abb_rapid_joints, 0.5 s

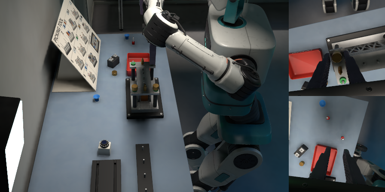R joints 115 67 -86 103 106 -114 -62, 399 -360 229, 0 0 -100, -98 -20 0, 32. L joints 121 -3 -101 90 121 -79 91, 351 -90 148, 0 0 -100, -7 100 0, 34. Torso joints 329. Base. Camera 301 1118 981, 5 -76 -65, -100 -8 2
T_ROB_R: MoveAbsJ [114.6,67.0,-86.0,102.8,106.2,-113.5,-61.9], vmax, fine, tool0;
T_ROB_R: g_MoveTo 31.6;
T_ROB_L: MoveAbsJ [120.6,-3.2,-101.4,90.1,121.0,-78.6,91.3], vmax, fine, tool0;
T_ROB_L: g_MoveTo 34.1;
Set_torso [329.1];
Set_base [0.0,0.0,0.0];

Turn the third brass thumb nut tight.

T_ROB_R: MoveAbsJ [114.5,67.1,-86.0,103.0,106.1,-113.4,-61.9], vmax, fine, tool0;
T_ROB_L: MoveAbsJ [123.3,-4.1,-104.3,90.0,124.3,-76.1,112.8], vmax, fine, tool0;
T_ROB_L: g_MoveTo 0.1;
Set_torso [330.2];
Set_base [-0.2,0.0,0.0];
